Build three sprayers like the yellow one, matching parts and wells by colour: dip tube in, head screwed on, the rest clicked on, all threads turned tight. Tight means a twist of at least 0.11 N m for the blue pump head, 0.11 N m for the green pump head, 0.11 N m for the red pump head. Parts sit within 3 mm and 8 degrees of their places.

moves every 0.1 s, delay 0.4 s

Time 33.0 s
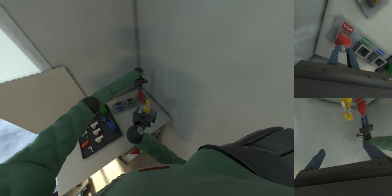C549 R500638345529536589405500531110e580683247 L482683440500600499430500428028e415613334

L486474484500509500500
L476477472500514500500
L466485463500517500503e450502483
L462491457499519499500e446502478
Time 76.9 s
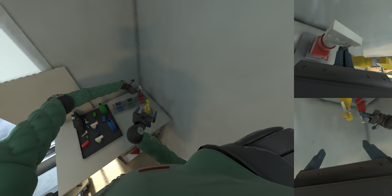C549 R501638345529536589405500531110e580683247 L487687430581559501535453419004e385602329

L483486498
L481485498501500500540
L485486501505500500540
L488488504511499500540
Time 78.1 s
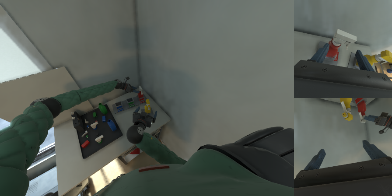C549 R501638345529536589405500531110e581683247 L477677434581555521538478410079e371602321

L509503502
L505501500e511502505
hold
hold
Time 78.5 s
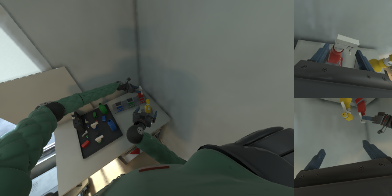C549 R501638345529536589405500531110e581683247 L481679437581551528539487409079e374607320

hold
hold
hold
hold
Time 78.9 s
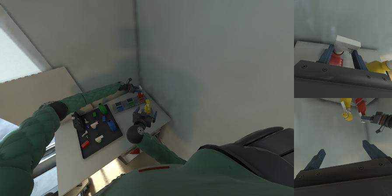C549 R501638345529536589405500531110e580683247 L483680438581551528539488409053e376607321

hold
hold
hold
L501499498499500500521
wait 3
L499498499
L488491495501501501500
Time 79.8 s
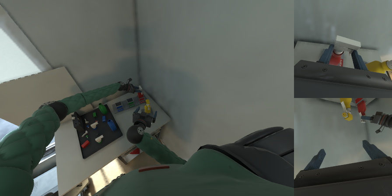C549 R501638345529536589405500531110e581683247 L484680438581551529539489409054e376607321

L474483489503503503500
L463481482510508508500
L459485477517514514460e468479488
L459492474520518518460
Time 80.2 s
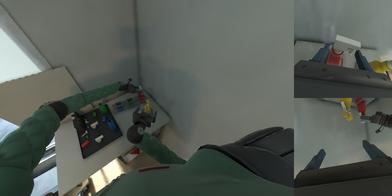C549 R501638345529536589405500531110e580683247 L484681438581551528539488409075e376607322

L459495474521520520460
L459499472520522520464
L460500472519522519500
L461501472518523518500e478486485
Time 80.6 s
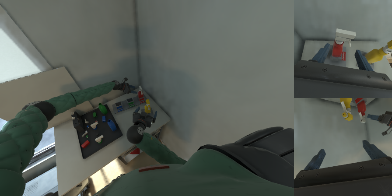C549 R501638345529536589405500531110e581683247 L471675432578556527530504405075e363600316

L461502471518524518500e479486485
L461502472517525518500e480487484
L460504471516526518500e481489483
L461504472514526517500e483491483
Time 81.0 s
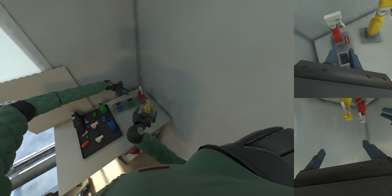C549 R501638345529535589405500531110e581683247 L453674422569568524497536407030e350592310

L461505472513527517500e484491483
L461506471513528517500e485492484
L462506471512529516500e485491483
L461508470511529516500e486492483
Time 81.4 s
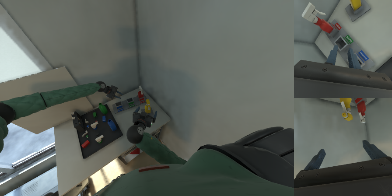C549 R501638345529535589405500531110e581683247 L437676410558579520455552427030e340585302

L461508471510529515500e487492484
L462510471508530515500e489494485
L461511471507531515500e490495486
L462512471507532515500e491494487
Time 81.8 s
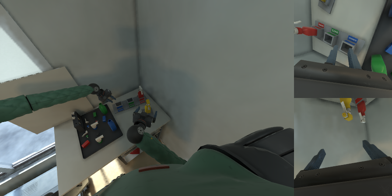C549 R501638345529535589405500531110e581683247 L420679399546587516421549462030e332580293

L464514473506531513500e492497487
L463517473504532513500e494497490
L464520472503532513500e495499491
L466522474502532513500e497501494
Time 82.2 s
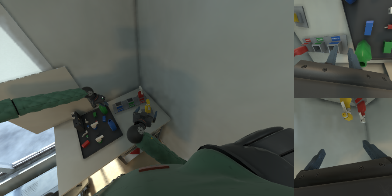C549 R501638345529535589405500531110e581683247 L403684388533594511405532505030e325576286

L469525476501532513500e500503499
L475528480500530511500e504505506
L481528485499527509500
L488527490499523508500
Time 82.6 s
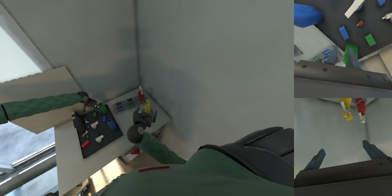C549 R501638345529535589405500531110e582683247 L388691378519598507413514548030e322573280

L493523494499519507500
L497514497499512504500
L499505499
hold
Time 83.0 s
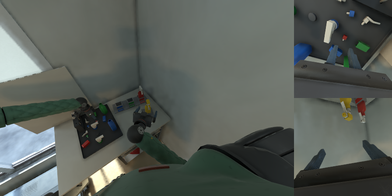C549 R501638346529535589405500531110e582683248 L377703370506600502440502580030e322574279

hold
L501497499500500501500
hold
L502502500
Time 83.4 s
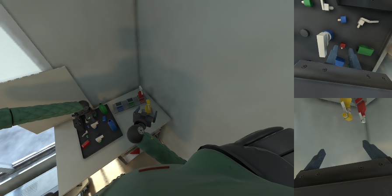C549 R501638345529536589405500531110e582683247 L374710368501600500456500590030e324577282

L502511500
L502519500500501500500
L501521499e509515509
L501520499e509512510
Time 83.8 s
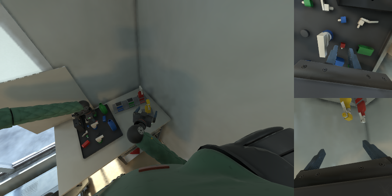C549 R501638345529535589405500531110e582683248 L374709368500600500456500590030e324577282

L501516499
L502512499
hold
L501500499
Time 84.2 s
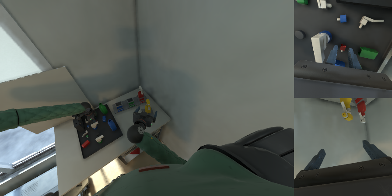C549 R501638346529536589405500531110e582683248 L374716369500600500457500590030e326581284

L500498499500500500479
hold
hold
L501498500
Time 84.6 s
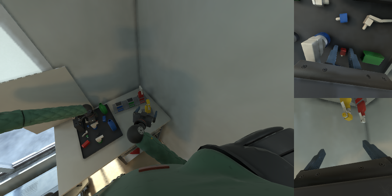C549 R501638345529535589405500531110e582683247 L375722368500600500457500590030e328583286

hold
L501498500500500500494
L501498499500500500504
hold
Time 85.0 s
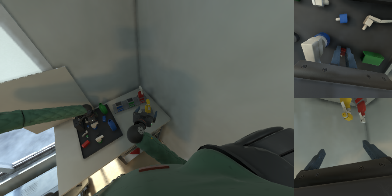C549 R501638345529535589405500531110e582683248 L374722368500600500457500590015e327583286

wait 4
L505483501500497500500
L511468504500494500500
L524460510501489501500e501485508
L537463514500485501500e508488518
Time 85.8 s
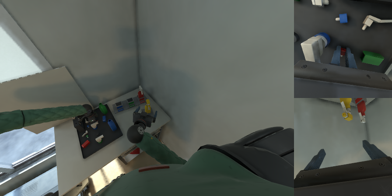C549 R501638345529535589405500531110e582683248 L374722369500600500457500590015e328583286

L546465519500482500500e514493525
L549469520499481500500e516496526
L550471521500481500500e519499528
L551473521500482500500e521500529
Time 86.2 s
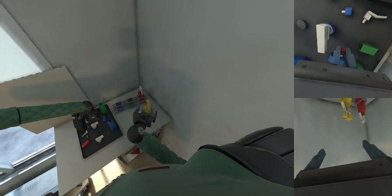C549 R501638345529535589405500531110e582683248 L381711371500600501447499585015e327579286

L550475520500482500500e523500530
L551476521500482500500e526501532
L551476522500482500500e528502532
L551477522500482500500e530503532
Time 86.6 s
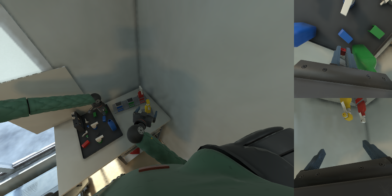C549 R501638345529536589405500531110e581683247 L400699379499600500426500568015e332576295

L553478523500482500500e532503532
L552479522500482500500e533503531
L553479523501482500500e535502531
L551481522501482500500e537504530
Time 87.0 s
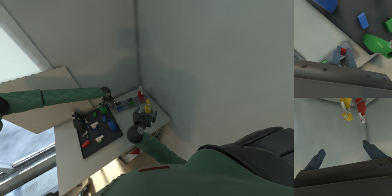C549 R501638345529535589405500531110e581683247 L421689388500600500412500547015e341576307

L553482523500482500500e540504530
L553482524500481500500e543504530
L554483525501481500500e545504529
L552484525501482500500e546504527
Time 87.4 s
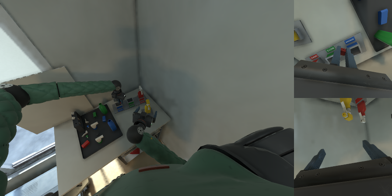C549 R501638345529536589405500531110e581683247 L441681397500600500403500523015e354575318

L552486525500482500500e549505526
L551488525500482500500e551505525
L547492524501484500500
L541496523501485500500
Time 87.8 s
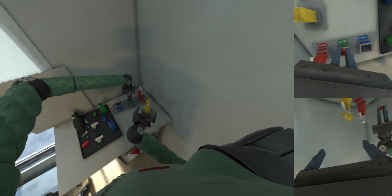C549 R501638345529536589405500531110e580683247 L463675407500600500400500496015e370576330

L530503520501487500500
L519509516501490500500
L509507509
L502502503500498499500
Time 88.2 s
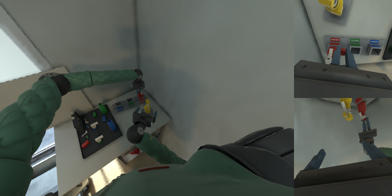C549 R501638345529536589405500531110e580683247 L483671417499600499404499472015e388576339

hold
hold
hold
hold
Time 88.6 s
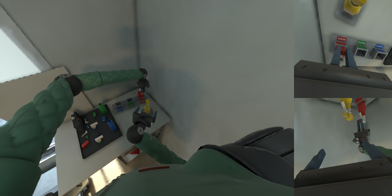C549 R500638345529536589405500531110e579683246 L490674423499600500408499461015e400580342

L499498498
hold
hold
hold
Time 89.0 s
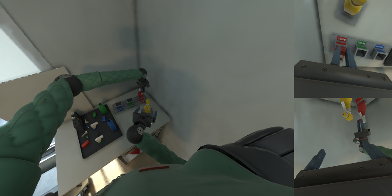C549 R501638345529536589405500531110e580683247 L490674423500600499408500460015e401581342

L497498501501501500500
L496498504e506499502
L496498506
L497498505
L497497505498500499500
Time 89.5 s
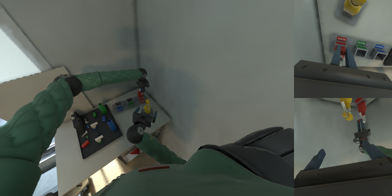C549 R501638345529536589405500531110e580683247 L490674423500600499408500460015e400581342

L496496506497500499500
L495496507
L496497507499500499500
L496497506
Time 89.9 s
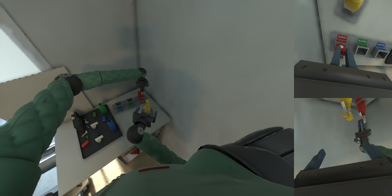C549 R501638345529536589405500531110e580683247 L489674425500600500408500461015e401580343

L497498504501500500500
hold
hold
hold
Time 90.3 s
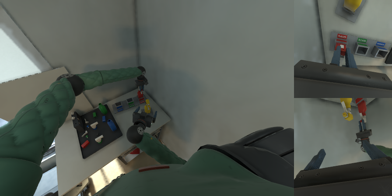C549 R501638345529536589405500531110e580683247 L488673428502600496408500461015e403581343

L500500498503500501500
L502501493504500501515
L501501493503500501500
L501499495
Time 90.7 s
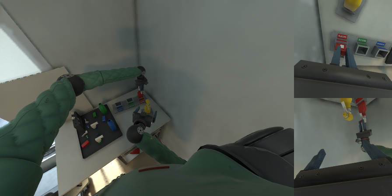C549 R500638345529536589405500531110e580683247 L488673429502600496408500461015e403581344

hold
L500497499500500500540
L496498506501500500540
L493499514501500500540
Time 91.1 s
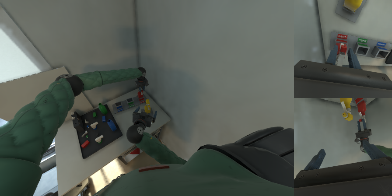C549 R500638345529536589405500531110e580683247 L488674427501600499408500461030e402581342

L490499519501500500538e515501504
L491499518501504500500e517503505
L493497512501522501500e513502503
L497499502500541500500e509503502
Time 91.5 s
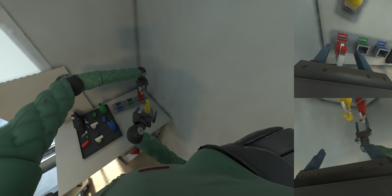C549 R501638345529536589405500531110e580683247 L488674429500600499408500461081e402581343

L499497499500553500500
L499498498500556500500
L499498498501556500500e507502502
L499499498500556500500
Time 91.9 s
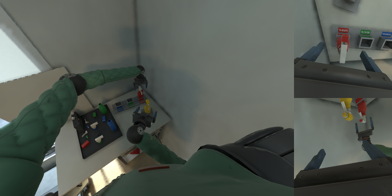C549 R501638345529536589405500531110e580683246 L485674435500600500402500480108e405580343

L499498499500556500500e508500502
L500499499500551500500
L500497499501533500500
L500498498501515500460
